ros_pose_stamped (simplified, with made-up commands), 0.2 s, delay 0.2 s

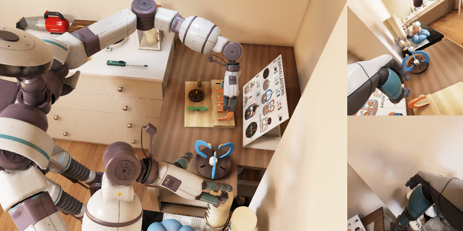R 635 -257 525, 53 53 -66, 69 -72 -2, 119, tips 21 -14 152, 30 130 154, 6 130 155. L 774 272 201, 0 0 -100, -6 100 0, 22, tips 22 -37 153, 34 -79 155, 9 -79 154. Base. Camera 574 -627 1253, -4 62 -79, 100 3 -3
right_pose: {position: {x: 0.6347, y: -0.2571, z: 0.5253}, orientation: {x: -0.847, y: -0.336, z: -0.378, w: 0.163}}
right_gripper: {position: 0.1190}
right_thumb: {thumb_x: 0.0213, thumb_y: -0.0136, thumb_z: 0.1519}
right_index: {index_x: 0.0299, index_y: 0.1296, index_z: 0.1536}
right_middle: {middle_x: 0.0058, middle_y: 0.1303, middle_z: 0.1545}
left_pose: {position: {x: 0.7741, y: 0.2717, z: 0.2005}, orientation: {x: -0.032, y: 1.000, z: -0.002, w: 0.002}}
left_gripper: {position: 0.0218}
left_thumb: {thumb_x: 0.0217, thumb_y: -0.0370, thumb_z: 0.1531}
left_index: {index_x: 0.0336, index_y: -0.0792, index_z: 0.1548}
left_middle: {middle_x: 0.0092, middle_y: -0.0793, middle_z: 0.1543}
base: {forward: 0.0000, left: 0.0000, turn_left: 0.000}

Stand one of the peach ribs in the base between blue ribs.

right_pose: {position: {x: 0.6352, y: -0.2569, z: 0.5254}, orientation: {x: -0.847, y: -0.336, z: -0.378, w: 0.163}}
right_thumb: {thumb_x: 0.0212, thumb_y: -0.0135, thumb_z: 0.1519}
right_index: {index_x: 0.0300, index_y: 0.1295, index_z: 0.1536}
right_middle: {middle_x: 0.0057, middle_y: 0.1302, middle_z: 0.1545}
left_pose: {position: {x: 0.7757, y: 0.3116, z: 0.1747}, orientation: {x: 0.011, y: 1.000, z: 0.003, w: -0.002}}
left_thumb: {thumb_x: 0.0218, thumb_y: -0.0370, thumb_z: 0.1531}
left_index: {index_x: 0.0341, index_y: -0.0790, index_z: 0.1548}
left_middle: {middle_x: 0.0092, middle_y: -0.0796, middle_z: 0.1543}
base: {forward: 0.0000, left: 0.0001, turn_left: 0.000}
